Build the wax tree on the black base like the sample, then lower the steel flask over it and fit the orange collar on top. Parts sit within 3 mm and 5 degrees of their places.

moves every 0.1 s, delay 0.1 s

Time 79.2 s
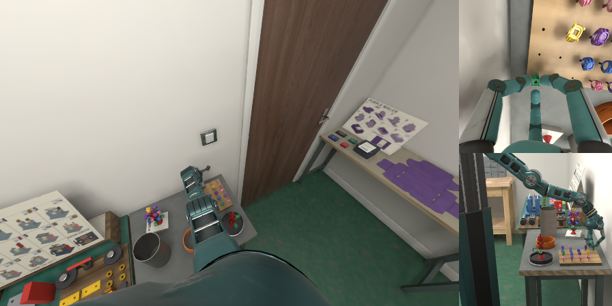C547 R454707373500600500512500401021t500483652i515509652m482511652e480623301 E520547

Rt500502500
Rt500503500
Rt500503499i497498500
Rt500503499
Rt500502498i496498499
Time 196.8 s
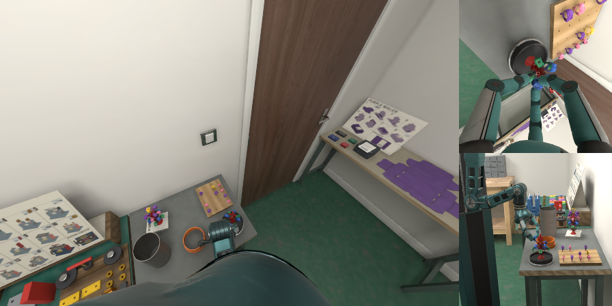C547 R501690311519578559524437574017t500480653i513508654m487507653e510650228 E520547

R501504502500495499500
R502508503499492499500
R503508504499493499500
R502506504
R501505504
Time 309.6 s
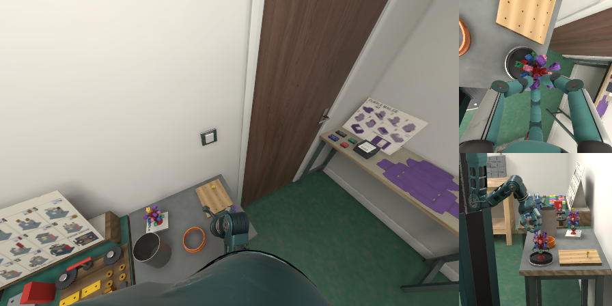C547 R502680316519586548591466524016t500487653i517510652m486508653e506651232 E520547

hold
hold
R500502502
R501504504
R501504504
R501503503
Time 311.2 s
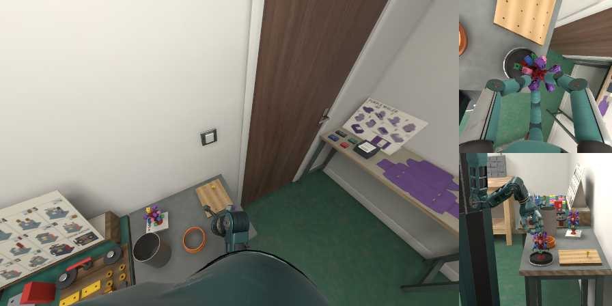C547 R503681318519586548591466524027t500482652i523513653m483510652e506651233 E520547

Ri505503501
Ri505503501
Ri504503500
Ri504502500
Ri504502500
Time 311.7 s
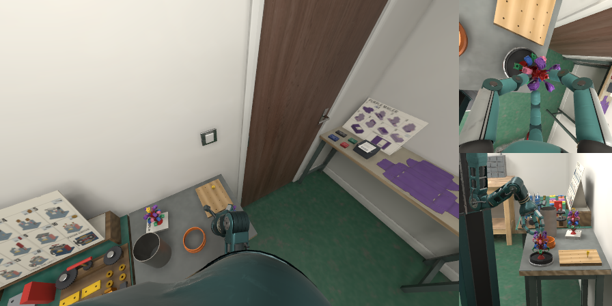C547 R503681318519586548591466524038t500477653i531518654m480511652e506651233 E520547

Ri504502500
R500499499i504503500
R500498498i504502500
R499495497i504502500
R498493496i504502500
R498490495501499500500i504502500
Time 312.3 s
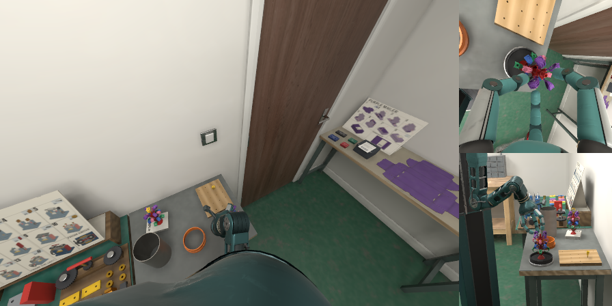C547 R503680317519586548591466524043t500477653i537521654m480511652e506651233 E520547

R498489495501498499500i504502500
R499492497502495497500i504502500
R500495501503492495500i504502499
R500497503504487492500i504502499
R500498505505483490500i504502499
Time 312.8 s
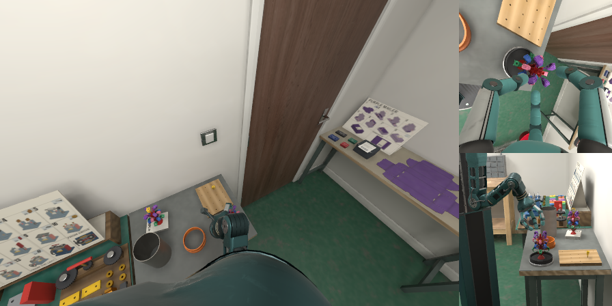C547 R502676316519583553587461531047t500477653i542524654m480511652e507651232 E520547

R499498506507479488500i505503500
R499498507508476486500i505503499
R497498508508472484500i505503499
R496498508507470483500i504502499
R495498508506469482500i503502499
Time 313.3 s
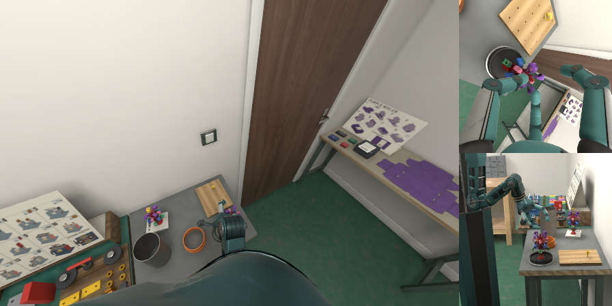C547 R501674320510570571551435557052t500477653i549529653m480511652e507651230 E520547

R496498508505469481500
R496498509505468481500
R496497510504468481500
R497497511504469481500
R497497512504469482500
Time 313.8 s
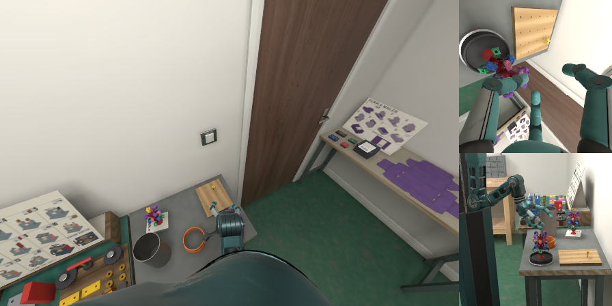C547 R498673325492564577497423564054t500477653i551530652m480511652e507651231 E520547

R497498512503468482500
R497499512502467483500
R497502512501467483500
R497504511500467484500
R497506511498467484500
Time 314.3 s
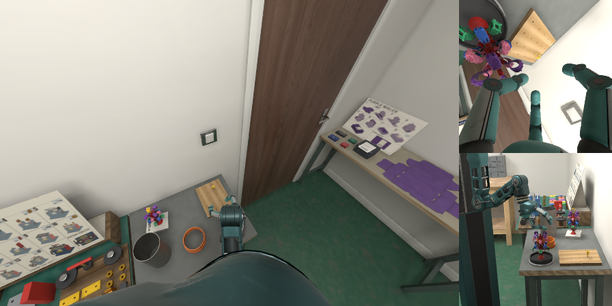C547 R496673330470566568442430542054t500477653i551530652m480511652e507651238 E520547

R498506512495467484500
R498506513492468485500
R499505513490468486500
R499505512487469487500
R499504511485469487500
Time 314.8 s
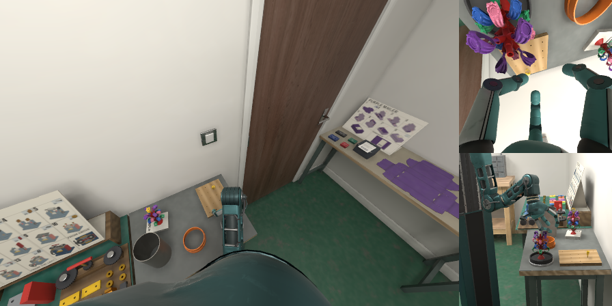C547 R495676336457582537412452506054t500477653i551530652m480511652e506651254 E520547

R499503511484469487500
R499503510482470488500
R499505508481471488500
R499506507481471488500
R500506505481471489500
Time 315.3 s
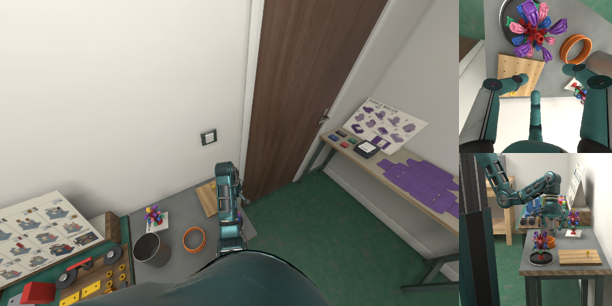C547 R495679339470595488410468470054t500477653i551530652m480511652e503644278 E520547

R500506503481471489500
R501505502481471489500
R501504501481472489500
R502502500482475489500
R502501499483477490500
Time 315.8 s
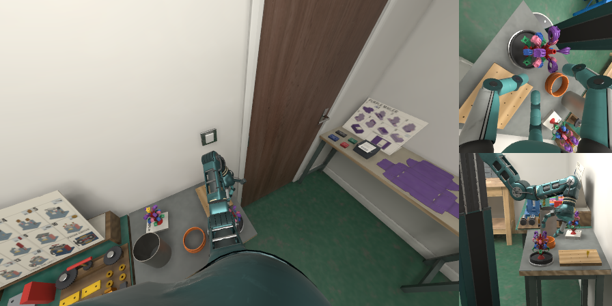C547 R496682340505586449428468439054t500477653i551530652m480511652e496634293 E520547

R502500499486481492500
R502500499489484494500
R503500498492488495500
R503500498494491496500
R503503496496495498500
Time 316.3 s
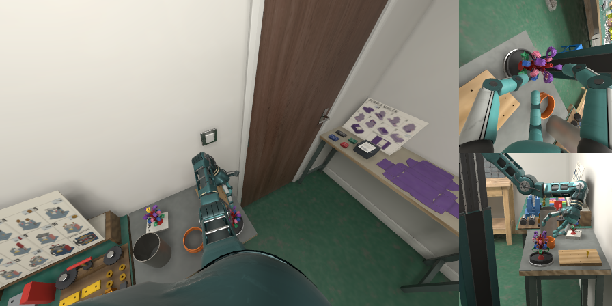C547 R499681339533571437444461427054t500477653i551530652m480511652e489628299 E520547

R503505495
R502505495
R501502498
hold
hold
